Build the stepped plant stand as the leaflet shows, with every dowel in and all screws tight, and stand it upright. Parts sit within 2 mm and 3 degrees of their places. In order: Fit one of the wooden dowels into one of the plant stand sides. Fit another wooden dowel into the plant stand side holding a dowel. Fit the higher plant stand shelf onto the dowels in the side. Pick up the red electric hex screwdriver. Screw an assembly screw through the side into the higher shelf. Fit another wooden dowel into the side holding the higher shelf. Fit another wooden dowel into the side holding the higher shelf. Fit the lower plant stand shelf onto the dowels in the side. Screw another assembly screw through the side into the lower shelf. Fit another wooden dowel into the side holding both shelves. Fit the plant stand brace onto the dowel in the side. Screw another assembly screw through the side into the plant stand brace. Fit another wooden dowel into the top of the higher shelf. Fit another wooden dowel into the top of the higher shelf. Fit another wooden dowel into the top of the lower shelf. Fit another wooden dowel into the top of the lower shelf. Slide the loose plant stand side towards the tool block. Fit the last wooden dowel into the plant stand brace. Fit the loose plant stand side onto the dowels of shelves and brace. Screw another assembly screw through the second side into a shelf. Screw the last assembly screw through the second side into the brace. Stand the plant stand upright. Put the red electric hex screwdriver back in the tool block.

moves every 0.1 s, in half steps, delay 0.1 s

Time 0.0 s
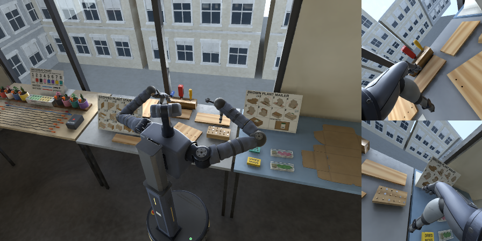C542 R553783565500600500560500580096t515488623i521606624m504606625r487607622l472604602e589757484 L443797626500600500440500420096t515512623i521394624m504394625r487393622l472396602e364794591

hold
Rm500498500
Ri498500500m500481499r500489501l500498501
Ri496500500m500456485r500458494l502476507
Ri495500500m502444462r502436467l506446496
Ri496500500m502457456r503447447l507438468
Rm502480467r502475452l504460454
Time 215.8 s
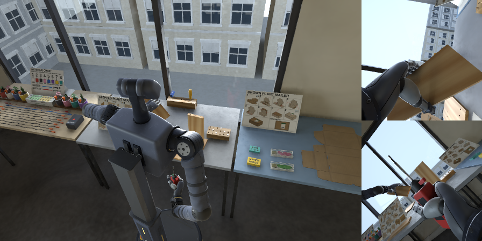C542 R456819469437494578576473559000t524533625i521547612m506533595r492533595l474544604e502770386 L423783600489563577420540456096t515516621i521389621m504390625r488390621l472397603e338728534

hold
Lt496482503r500512503
hold
hold
hold
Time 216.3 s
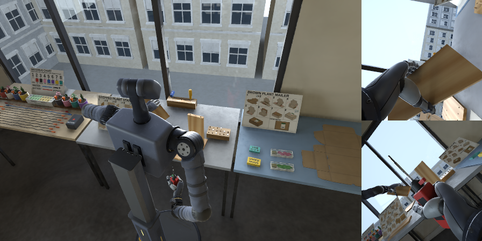C542 R457820470437494578576474560000t524533625i521547612m506533595r492533595l474544604e502770386 L423784601489563577420540456096t516516621i521389621m504390625r488391621l472397603e338729533

hold
hold
hold
L514510479509506504500 B500500500
L525520454518514509500
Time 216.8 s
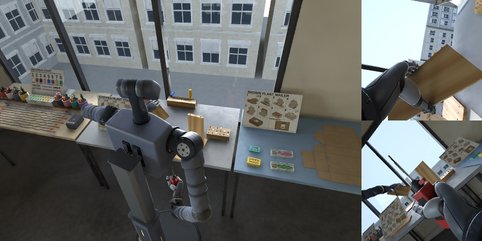C542 R457820470437494577576474560000t524533625i521547612m506533595r492533595l474544604e502770386 L424785599489561578419540458096t516516621i521389621m504390625r488391621l472397603e338730533

L534528436523520512500
L538528435525522515500t493481503i501511503r501512503
L540532433525522515500
L540534435525520515500
L540534435525522515500
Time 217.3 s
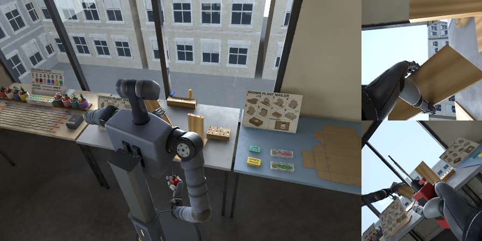C542 R456820470437494577576474560000t524533625i521547612m506533595r492533595l474544604e502770386 L434793583499541591408535483096t516517621i521390621m504390625r488391621l472397603e342741529

L538532435525522513500e523536491
L538532435525522513500e525534493
L540530437525522515500
L538532437525522515500
L538534437525522513500
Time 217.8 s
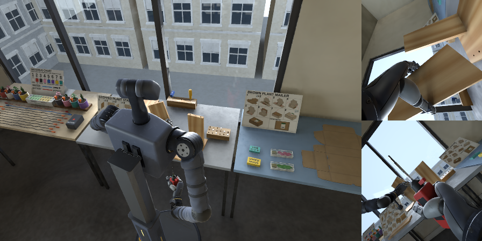C542 R456820470437494577576474560000t524533625i521547612m506533595r492533595l474544604e502770386 L446801566515519597403523510096t516517621i521390621m504390625r488391621l472397603e348750526

L538534435525522513500
L536532436524522516500
L536532438524520516500
L537530442525520513500
L533526449520518510500
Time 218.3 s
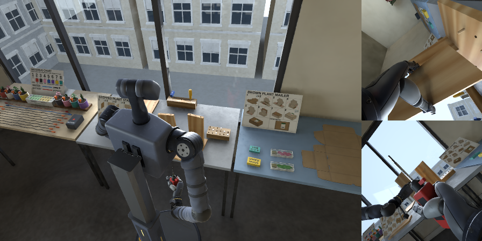C542 R456820470437494577576474560000t524533625i521547612m506533595r492533595l474544604e502770386 L455808550531502595405507530096t516517621i521390621m504390625r488391621l472397603e354757523

L525520460516516509500
L514510477
L505502493502502502500
hold
hold
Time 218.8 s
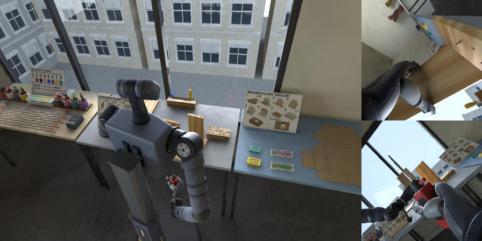C542 R456820470437494577576474560000t524533625i521547612m506533595r492533595l474544604e502770386 L460812543539494592408499539096t516517621i521390621m504390625r488391621l472397603e359761522

hold
L500504498500502500500
L499510496
L500510498500502500500
L500508498t492481503r501513503
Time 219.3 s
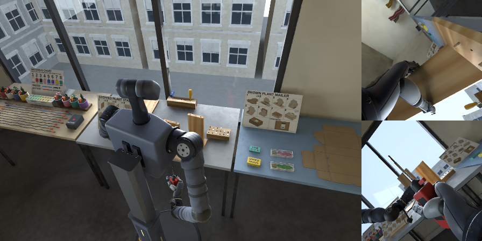C542 R456820470437494577576474560000t524533625i521547612m506533595r492533595l474544604e502770386 L460813543540494591408499540096t516517621i521390621m504390625r488391621l472397603e359762521

L500508500500502500500
L500508498
L500506500
L500504498
L500502500
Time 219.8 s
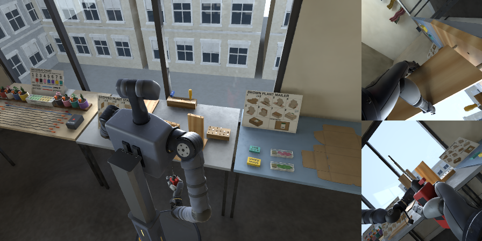C542 R456820470437494577576474560000t524533625i521547612m506533595r492533595l474544604e502770386 L460815543541494591409499541096t516517621i521390621m504390625r489391621l472397603e360762521

hold
hold
L498500500500500500500
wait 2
L500504500
L500506500
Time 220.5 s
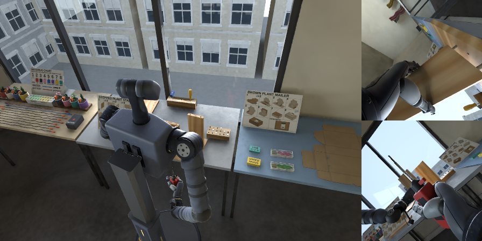C542 R456820470437494577576474560000t524533625i521547612m506533595r492533595l474544604e502770386 L460816543540494591409499540096t515517621i521390621m504390625r488391621l472397603e360763521

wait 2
L500500500500500500500
hold
Lt496481503i501511504m501513502
hold
Lt497484503i501510503m501511501r501511503
Lt498493502i500504501m500505501r500504501
Lt500501500i500500499m500499500r500499500
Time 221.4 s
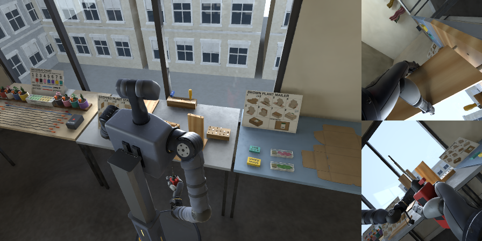C542 R456820470437494577576474560000t524533625i521547612m506533595r492533595l474544604e502770386 L460816543540494591408500540096t515517621i521390621m504390625r488390621l472397603e361763521

Lt500502499i500498499m500498499r500498499l500499499
Lt500502498i500497498m500497498r500497498l500497498
Lt500503497i500496497m500496497r500496497l500496497
Lt500507495i500491494m500491493r500491494l500489493
Lt497506496i500493496m500493494l500490493
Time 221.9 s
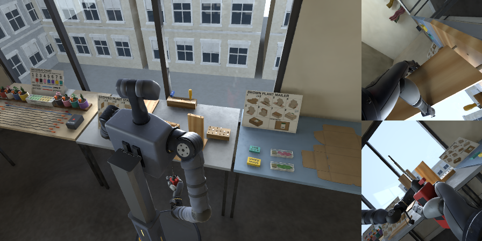C542 R456820470437494577576474560000t524533625i521547612m506533595r492533595l474544604e502770386 L460816543540494591408500540096t515522618i521384617m504385621r488385617l472395602e361763521

Lt498503498i500497499r500495496l500492494
Lt501500499m500499499l500495496
Ll499495496
Lt502500500
hold
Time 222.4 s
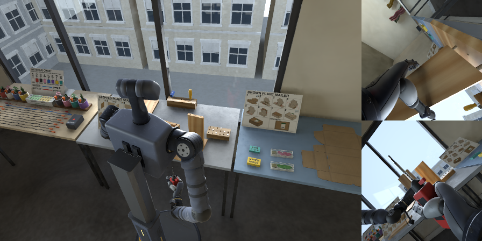C542 R456820470437494577576474560000t524533625i521547612m506533595r492533595l474544604e502770386 L460816543540494591408500540096t515525615i521381616m504380617r488380613l472384594e361763521

Ll500499499
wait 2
L493500483
L482500461
L476500452500500502500
L477498456
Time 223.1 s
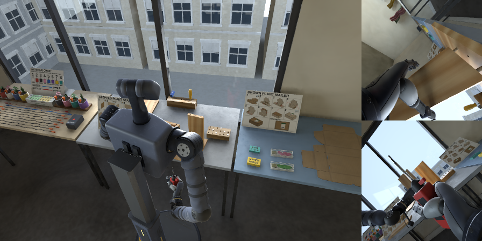C542 R456820470437494577576474560000t524533625i521547612m506533595r492533595l474544604e502770386 L458816537540494591409499540096t515525616i521381616m504380617r488380613l472384593e358763518

L486498470
hold
hold
hold
L476472505501508496500
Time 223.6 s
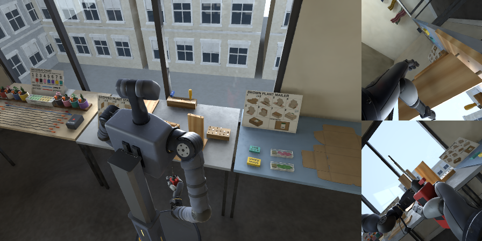C542 R456820470437494577576474560000t524533625i521547612m506533595r492533595l474544604e502770386 L456816533540494591409499540096t515525616i521381616m504380617r488380613l472384593e357763517

L453442509505514493500
L438422515505522493500
L433412513503530495500
L431408512504536499500
L435408511502538502500
